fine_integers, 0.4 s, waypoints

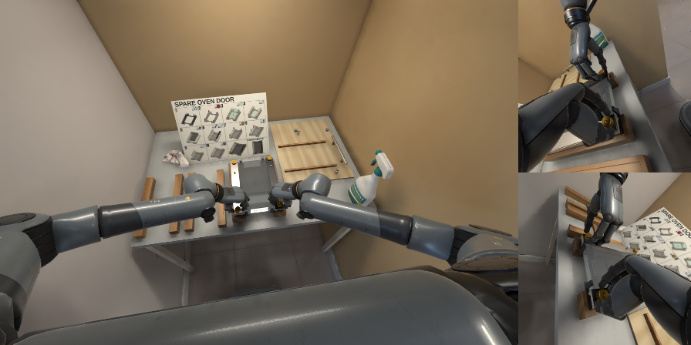R 453 -139 49, 0 -1 -100, 64 77 -1, 23, tips 17 27 123, 25 67 125, 6 66 124, -13 40 66. L 455 27 50, -1 0 -100, -25 97 1, 23, tips 17 -27 124, 25 -66 125, 6 -66 125, -13 -40 66. Base. Camera 122 -11 760, 57 -8 -82, -14 -99 0
45287,-13934,4896,10622,29516,-156,2260,1655,2723,12330,2529,6662,12496,560,6604,12450,-1314,4042,6596,45529,2666,4983,3964,-31071,-78,2282,1671,-2699,12396,2528,-6647,12485,560,-6615,12487,-1311,-4016,6632,0,0,0

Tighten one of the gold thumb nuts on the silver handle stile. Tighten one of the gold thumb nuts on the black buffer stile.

45457,-14201,4848,1754,31402,-70,2312,1649,2727,12334,2533,6713,12420,560,6646,12472,-1322,4041,6606,45391,2567,5020,12773,-28665,47,2295,1675,-2676,12399,2536,-6630,12483,560,-6610,12491,-1319,-4016,6643,-4,0,-3
